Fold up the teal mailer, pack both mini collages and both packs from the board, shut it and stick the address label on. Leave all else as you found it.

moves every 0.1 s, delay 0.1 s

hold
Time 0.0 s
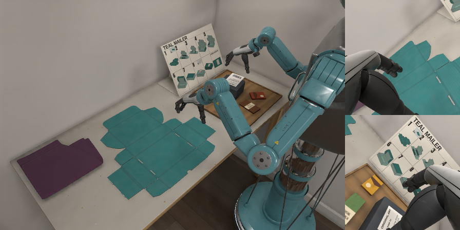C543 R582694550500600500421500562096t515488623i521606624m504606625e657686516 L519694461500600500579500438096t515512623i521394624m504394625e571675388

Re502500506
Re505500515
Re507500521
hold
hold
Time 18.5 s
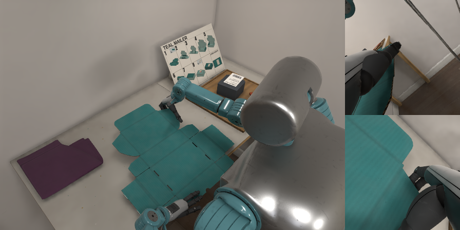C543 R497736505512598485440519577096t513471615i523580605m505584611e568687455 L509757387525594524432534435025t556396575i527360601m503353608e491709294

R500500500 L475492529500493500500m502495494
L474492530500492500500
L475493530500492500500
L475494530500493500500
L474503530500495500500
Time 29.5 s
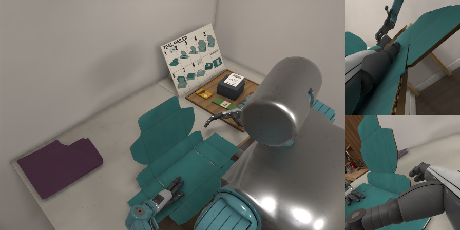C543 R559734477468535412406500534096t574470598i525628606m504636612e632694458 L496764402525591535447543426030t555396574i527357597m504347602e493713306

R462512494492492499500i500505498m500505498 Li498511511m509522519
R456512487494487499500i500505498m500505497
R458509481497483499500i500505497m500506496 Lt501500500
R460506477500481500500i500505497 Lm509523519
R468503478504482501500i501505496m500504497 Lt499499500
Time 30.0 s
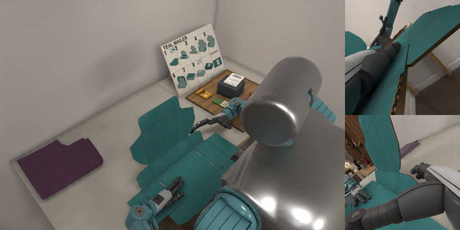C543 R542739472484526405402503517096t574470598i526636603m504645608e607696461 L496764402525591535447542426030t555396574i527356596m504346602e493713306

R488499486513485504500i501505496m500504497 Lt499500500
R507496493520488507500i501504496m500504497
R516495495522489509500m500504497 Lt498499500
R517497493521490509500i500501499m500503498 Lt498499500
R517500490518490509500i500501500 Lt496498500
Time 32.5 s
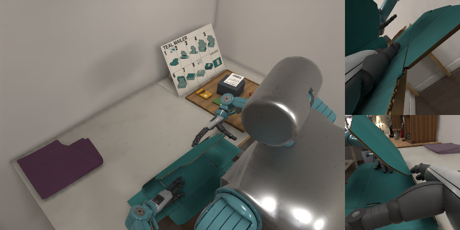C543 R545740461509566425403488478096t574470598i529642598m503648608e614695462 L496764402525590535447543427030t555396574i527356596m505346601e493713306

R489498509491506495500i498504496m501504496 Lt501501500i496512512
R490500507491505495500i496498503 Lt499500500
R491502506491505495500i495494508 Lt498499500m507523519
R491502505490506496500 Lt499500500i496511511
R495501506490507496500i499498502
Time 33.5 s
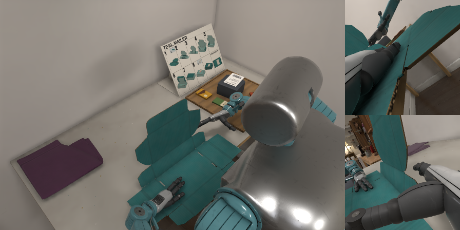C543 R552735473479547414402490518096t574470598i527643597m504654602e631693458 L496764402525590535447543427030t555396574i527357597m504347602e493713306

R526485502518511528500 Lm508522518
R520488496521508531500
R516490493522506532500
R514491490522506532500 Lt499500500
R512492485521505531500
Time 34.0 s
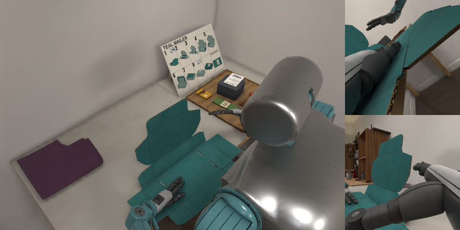C543 R563728473440552439425437521096t574470598i527643597m504654602e645699442 L496764401525590535447543427030t556396574i527357597m504347602e493713306

R509494473519505528500e504520462
R505497462516506525500e505518456 Lt501500500i497511511m508523518
R500500452511505519500e506515451 Lt502501500
R496502447507504513500e505511449 Lt500500501
R494503444505504510500e504507449 Lt499500500
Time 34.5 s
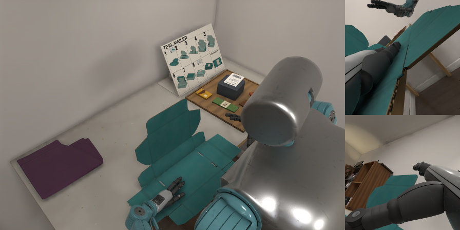C543 R565725456415535460460408503096t574470598i527643597m504654602e647708418 L496764402525590535447543427030t556396574i527356597m504347602e493713306

R495503444504504510500e502504449
R495504444504504510500e499502450
R494504444504504510500e497499452
R494503444504503509500 Lt502501500
R494503448504503509500 Lt501500500
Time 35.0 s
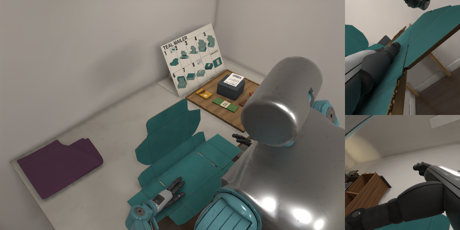C543 R562726427407522470477403498096t574470598i527643597m504654602e646708392 L496764402525590535446543427030t555396574i527356597m504347602e493713306

R496502467 Lt498499500
Lm508523519
R500500500500499500500 Lt500500501
R500501501 Lt501500500
hold
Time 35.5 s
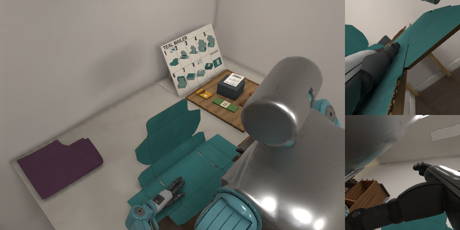C543 R560726415405517473484401495096t574470598i527643597m504654602e645707385 L496764402525590535446543427029t555396574i527356597m504347602e493713306

Rt499501501i500499502
Rt487503509i498491510m500493506
Rt467508519i496479519m500479516
Rt458513521i495471522m500467519
Rt464514515i496473517m500467514
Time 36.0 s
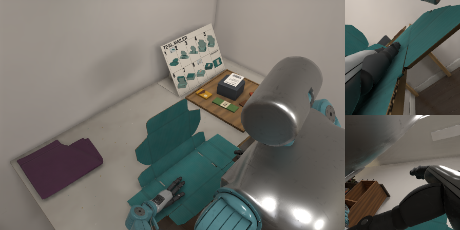C543 R560726415405517473484401495096t543477616i523624615m504632618e645707385 L496764401525590535446543427029t555396574i527356597m504347602e493713306

Rt479510507i498482509m500477508
Rt484506503m500486504
Rm500493501
Lm508523520
R502499510495499495500m500499500
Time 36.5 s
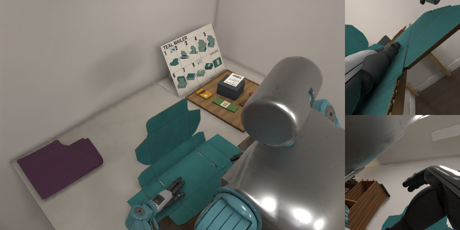C543 R560726415405517473484402495096t516488623i521606624m504606625e645707385 L496764401525590535446543427030t555396574i527356597m504346602e493713306

R506498525486498486500
R509497537480496480500 Lm508523519
R510497542478496478500e526488535 Li497512512
R510497543478496478500e526485541
R510498542477496477500e524482544
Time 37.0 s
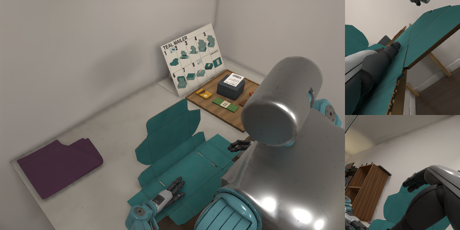C543 R565726432417536458452415523096t516488623i521606624m504607625e656702400 L496764401525590535447543427029t555396574i527357597m504347602e493713306

R509497542477496477500e521479547 Li497512511
R509498542478496477500e518476551
R509499542478497478500e511478549
R509499542477497478500e504480547 Lm508522518
R508499542477496477500
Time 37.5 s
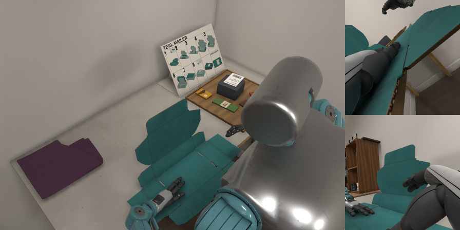C543 R571725452437543435423456546096t516488623i521606624m504606625e663691425 L496764402525590535447543427029t555396574i527357597m504347602e493713306

R506501543478495477500e491479552 Li497511511
R497506541481494480500e479490548
R484512537485493484500e464504545
R473518533490492489500e451518536
R463522526496491494500e441526527
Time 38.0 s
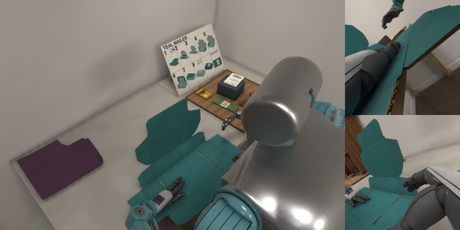C543 R569729472459537416410497543096t516488623i521606624m504606625e649689449 L496764401525590535447543427030t555396574i527356597m504346602e493713306

R463520517500492498500
R477511509
R492504504501499500500
Lm507523518
Li497512511
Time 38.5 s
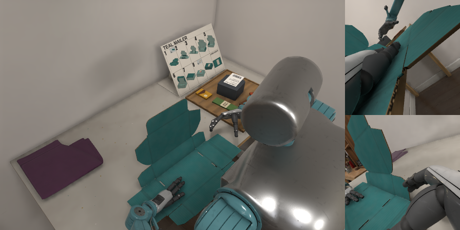C543 R559734476467537413407499535096t516488623i521606624m504606625e634695455 L496764401525590535447543427029t555396574i527356597m504347602e493713306

hold
Rt513495498i501508497m500511498
Rt514486494i502512495m500518495
Rt512481491i503508496m500518494 Lm508523518
Rt510485491i502507496m500518492
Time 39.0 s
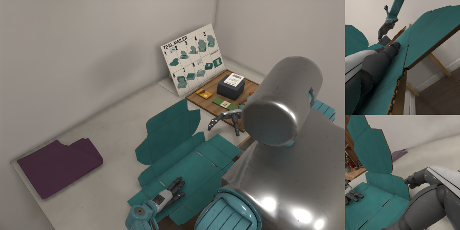C543 R559734476466537413407499536096t529476618i523615620m504623621e634695455 L496764402525590535447543427029t555396574i527357597m504347602e493713306

Rt512491493i502507496m500517490 Lm507524519
Rt512494494i501507496m500515491
Rt512497496i501507496m500511493
Rt513499495i501507495m500507495
Rt514498494m500506496
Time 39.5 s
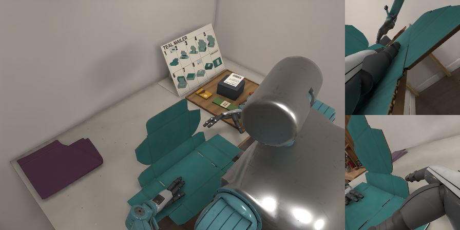C543 R559734476466537413407499536096t546472613i525621617m504644610e634695455 L496764402525590535446543427029t555396574i527357597m504347602e493713306

Rt512496492i500507495m500505496
Rt511498494i500507495m500504497
Rt512499493m500504496 Li497511511m508524520
Rt511500493i501506495m500504497
Rt509499493i501506495 Lm508523520
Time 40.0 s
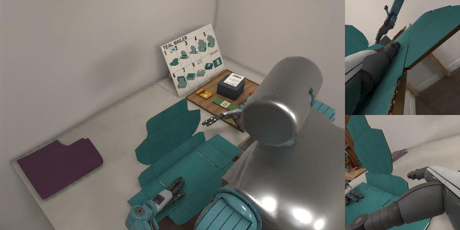C543 R559734476466537413407499536096t569471603i525627613m504652603e634695455 L496764402525590535446543427029t555396574i527357597m504347602e493713306

R488505496500495500500i501506495 Li497511511m508523519
R467512487500486500500t503500498i501506495
R450514478500478500500i501506495 Lm508522519
R445511472500475499500i500506495 Lm508523519
R461504474506477500500i500506494 Lm508522519
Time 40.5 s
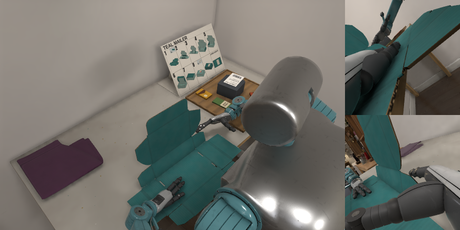C543 R543739468490536407400499510096t574471598i526635607m504653602e611698459 L496764401525590535447543427030t555396574i527356597m504346602e493713306

R489498483515483504500i500506494 Lm507522519
R510497490521487507500i501506494 Lm507523519
R518499491520489508500i502505494
R517502489516490508500i503505494
R516505488513492508500i503505494
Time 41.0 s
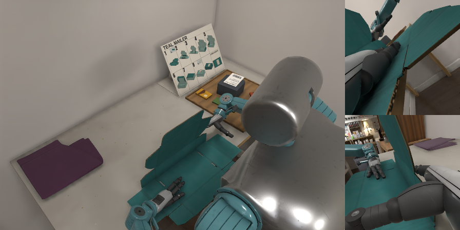C543 R545739461507563423402490483096t575471598i526642599m504653602e616697459 L496764401525590535447543427030t555396574i527356597m504346602e493713306

R516507486509493506500i503505494e524499496 Li497512511
R516509484506494504500i503504493e520499496 Lm507523518
R516511483503495502500i503504493
R515511482501496501500i501501497
R514512483i498496505m504499500
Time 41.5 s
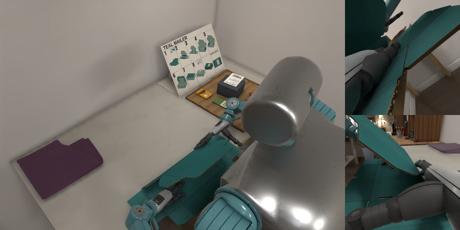C543 R553744453509571431405486473096t575471598i530650588m502656599e627697456 L496764402525590535446543427029t555396574i527357597m504347602e493713306

R512511486i497494508m506499500
R509510489i498496507m508495506
R507509492i498495507m510487515
R504507494i497494508m509487515
R503506495i495489513m508487515 Lm506523519
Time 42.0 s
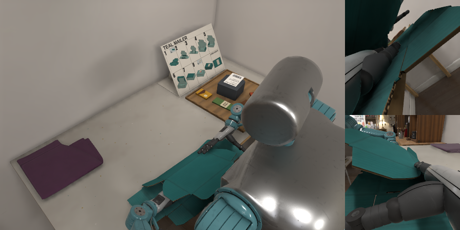C543 R556747449506571430405484475096t575471598i529646594m506659594e631698454 L497764401525590535446543428029t555396574i528357597m506347602e493713306

Ri492488513m505487515
R503506496500496497500i491491510m503487514 Li495511511
Ri490497502m500488514 Lm505522519
Ri491502497m499488514 Li495511511
R504507496i492505493m498488513
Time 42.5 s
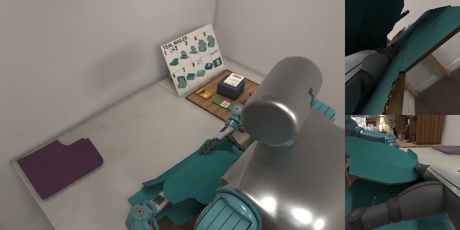C543 R556747449505571430405482474096t575471598i524644596m505658597e631698453 L496764401525590535446543428030t555396574i527356596m505346601e493713306

R505508494501498495500i495504493m498486515
R506509492501499495500i502504493m498486515 Lt501501501m504523519
R507510491501499496500i511504494m499486515
R508511491500499495500i514504494m499487515 Li495512511
R508511491i512500498m499487516 Lm504523519
